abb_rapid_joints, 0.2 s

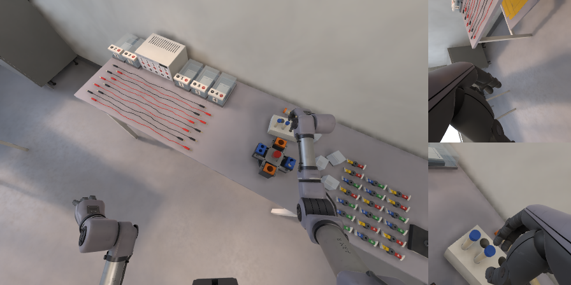R joints 21 16 76 13 -61 4, 597 -403 171, -1 1 -100, 99 -13 -1, 34, tips 15 23 124, 23 71 125, 5 72 125, -11 40 66, -27 38 59. L joints -40 15 137 -35 -85 0, 189 449 262, -34 69 -63, -94 -21 27, 96, tips 15 12 123, 26 -105 124, 5 -106 125, -16 -106 122, -40 -102 103. Torso joints 649. Base. Camera 216 -2 917, 36 -1 -93, -3 -100 0
T_ROB_R: MoveAbsJ [21.1,15.7,75.9,12.9,-60.9,4.0], vmax, fine, tool0;
T_ROB_R: g_MoveTo 34.0;
T_ROB_R: Set_thumb [14.5,22.6,124.2];
T_ROB_R: Set_index [22.7,71.5,125.1];
T_ROB_R: Set_middle [5.0,71.6,125.2];
T_ROB_R: Set_ring [-11.3,39.8,65.9];
T_ROB_R: Set_little [-27.0,37.6,59.3];
T_ROB_L: MoveAbsJ [-40.2,14.9,137.0,-35.3,-84.9,0.2], vmax, fine, tool0;
T_ROB_L: g_MoveTo 96.0;
T_ROB_L: Set_thumb [15.0,12.0,123.1];
T_ROB_L: Set_index [25.9,-105.5,124.4];
T_ROB_L: Set_middle [5.0,-106.2,125.3];
T_ROB_L: Set_ring [-16.1,-106.4,121.7];
T_ROB_L: Set_little [-39.7,-102.0,103.2];
Set_torso [649.3];
Set_base [0.0,0.0,0.0];

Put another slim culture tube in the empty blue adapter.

T_ROB_R: MoveAbsJ [26.6,14.8,67.3,12.9,-57.4,0.7], vmax, fine, tool0;
T_ROB_R: Set_thumb [14.6,22.5,124.2];
T_ROB_R: Set_index [22.3,71.6,125.1];
T_ROB_R: Set_middle [5.0,71.7,125.1];
T_ROB_R: Set_ring [-11.5,39.9,65.2];
T_ROB_R: Set_little [-27.3,37.5,59.4];
T_ROB_L: MoveAbsJ [-40.2,15.1,137.1,-35.1,-85.0,0.3], vmax, fine, tool0;
Set_base [-0.1,0.3,0.0];
